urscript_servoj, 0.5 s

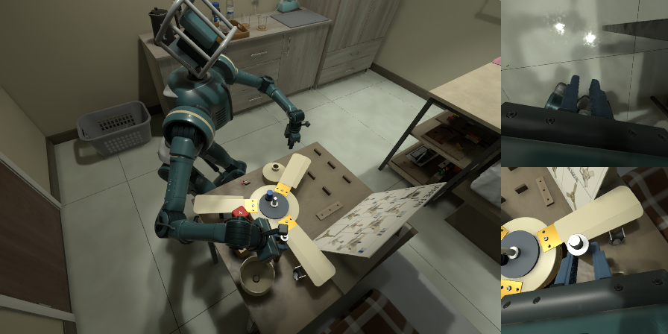R joints -2 60 40 100 -97 92 -29, 421 -513 917, 60 29 -75, 43 -90 0, 22. L joints 56 37 -72 94 -117 88 73, 461 171 678, 0 1 -100, 34 -94 -1, 18. Torso joints 270. Base. Camera 341 -801 1607, -7 64 -77, 99 15 4
servoj([-0.0360, 1.0403, 0.6959, 1.7431, -1.6858, 1.6025, -0.5137]) # right
rq_move(204) # right
servoj([0.9793, 0.6426, -1.2652, 1.6432, -2.0446, 1.5410, 1.2809]) # left
rq_move(214) # left
set_torso([0.270])
set_base([0.000, 0.000, 0.0000])

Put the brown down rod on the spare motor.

servoj([0.0353, 1.1557, 0.6937, 1.7469, -1.6185, 1.6454, -0.3982]) # right
rq_move(255) # right
set_base([0.000, 0.000, -0.0001])
